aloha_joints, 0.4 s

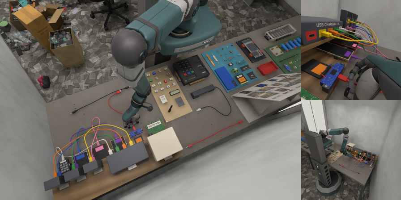R joints 58 72 124 -62 42, 318 -346 825, 49 0 -87, 0 -100 0, 0, tips 16 38 105, 21 52 108, 6 43 69. Torso joints 800. Base. Camera 521 -355 1690, -33 17 -93, 40 92 3
[1.005, 1.265, 2.156, -1.080, 0.740, 0.00, 0.016, 0.038, 0.105, 0.021, 0.052, 0.108, 0.006, 0.043, 0.069, 0.800, 0.000, 0.000, 0.000]

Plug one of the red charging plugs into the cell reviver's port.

[0.998, 1.265, 2.146, -1.072, 0.737, 0.01, 0.019, 0.049, 0.100, 0.022, 0.040, 0.100, 0.006, 0.044, 0.068, 0.800, 0.000, 0.000, 0.001]
